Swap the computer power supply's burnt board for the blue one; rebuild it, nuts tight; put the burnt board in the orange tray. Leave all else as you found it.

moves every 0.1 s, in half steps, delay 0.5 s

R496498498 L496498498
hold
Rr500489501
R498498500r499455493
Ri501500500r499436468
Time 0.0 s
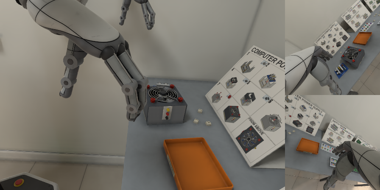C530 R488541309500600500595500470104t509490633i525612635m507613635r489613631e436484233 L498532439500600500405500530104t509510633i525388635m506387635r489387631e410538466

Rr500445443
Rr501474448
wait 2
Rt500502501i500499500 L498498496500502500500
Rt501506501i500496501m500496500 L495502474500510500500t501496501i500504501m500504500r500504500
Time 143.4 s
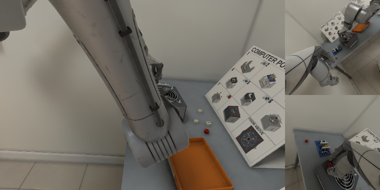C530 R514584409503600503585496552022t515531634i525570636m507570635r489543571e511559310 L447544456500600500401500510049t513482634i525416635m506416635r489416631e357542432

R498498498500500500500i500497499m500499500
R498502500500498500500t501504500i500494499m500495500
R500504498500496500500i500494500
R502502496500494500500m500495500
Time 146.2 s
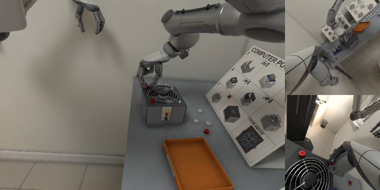C530 R514585409496600501400496500010t516537634i526562635m507563635r489547560e559504330 L448544456500600500401500510049t513482634i525416635m506416635r489416631e356542432

R496498498498420498500t500509497e458486552
R498498498498448498500t500509497
R498498498498476498500t500509497
Rt499509498i499496499
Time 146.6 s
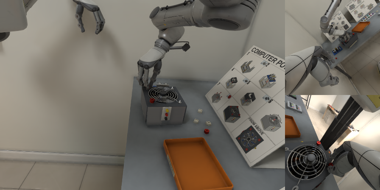C530 R514585409496600498429496429010t516536634i526561634m507563634r489547560e548504351 L447544456500600500401500510049t513482634i525416635m506416635r489416631e356542432

Rt499509498
R498498496t500508498
R498496496502508500500t500504499i499498499m500498499
R498494496502524500500t500500499i500501500m500501500
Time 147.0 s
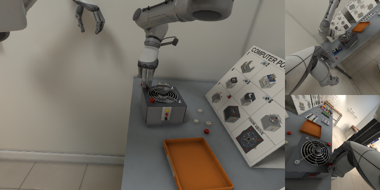C530 R514584410498600496471495405010t516537634i526561634m507563635r489547560e541501361 L447544456500600500401500510049t513482634i525416635m506416635r489416631e356542432

R498494496500552500500
R500496496500582500500t500499500i500501500m500501500
R502498496500600500500t500499500i500501500m500502500e545514436
R504498496502606502500t500498500i500502500m500502500
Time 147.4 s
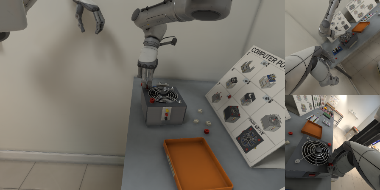C530 R514584410499600495471495404010t516536634i526561635m507563635r489547560e540501362 L447544456500600500401500510049t513482634i525416635m506416635r489416631e356542432

R504498496502608502500t499496500i500504500m500504500e556508410
R502498494502610502500t499497500i500505500m500505500r500499502
R500498496502608502500i500505500r500498505
R502498496502608502500r500499506e542500396
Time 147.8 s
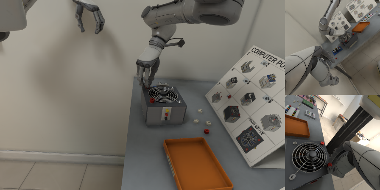C530 R514584410498600496433496426012t516535634i526563635m507564635r489547560e545503356 L447544456500600500401500510049t513482634i525416635m506416635r489416631e356542432

R502500496504604500500i500502501m500501501r500499506
R500500496504598500500r500499505
R498498494504594502500r500498504e505538414
R494498496504592502500r500499503
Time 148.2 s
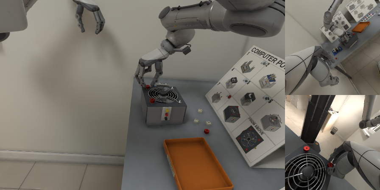C530 R514584410497600499400497494020t515531634i526567635m507568635r489546561e556504338 L447544456500600500401500510049t513482634i525416635m506416635r489416631e356542432

R494498496504594500500
R494498498504600498500
R498498498504606498500
R500500498504608498500
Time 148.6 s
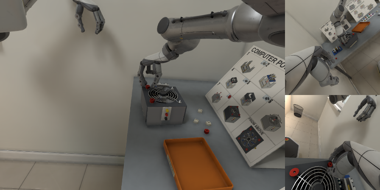C530 R515584410498600501422498562023t515531634i526570636m507570636r489544569e563504320 L447544456500600500401500510049t513482634i525416635m506416635r489416631e356542432

R500500500502608496500
R498500500502608496500
R498498500500610496500
R498500498498610496500
